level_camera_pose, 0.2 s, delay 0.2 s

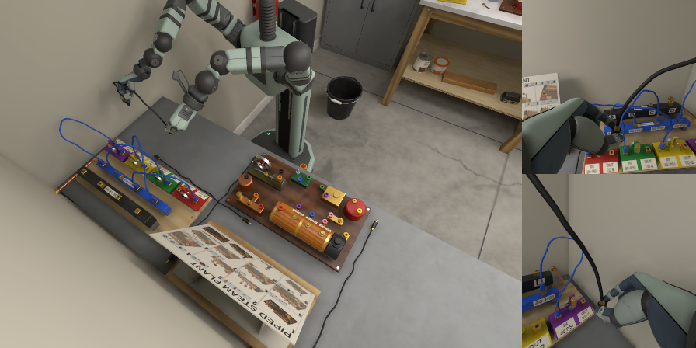R -578 778 832, -21 76 -61, -98 -12 19, 2, tips 13 30 105, 13 51 106, 5 38 52, -8 36 47. L -336 691 603, -64 76 14, 24 3 97, 3, tips 13 -29 104, 14 -50 105, 6 -38 52, -9 -36 47. Base. Camera 994, -4 86 52, 100 5 0
R356694458479576439402488519002t500500500i500500500m500500500r500500500 L416673401436576514524503597003t500500500i500500500m500500500r500500500 B500500500

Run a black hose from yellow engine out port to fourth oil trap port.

R356694458479576439402488519000t502513496i502487495 L416673401436575514524503597000t502490497i501510497 B535483500
